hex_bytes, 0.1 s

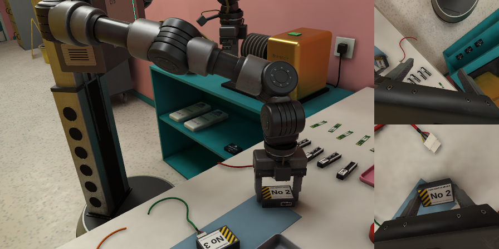R 173 523 586, 0 100 0, 100 0 -4, 75. L 111 298 927, 0 100 0, 29 0 96, 110. Camera 542, -4 47 88, 100 8 0

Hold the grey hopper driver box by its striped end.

8018017E780080080067B7F37F681A81C7FD78E587
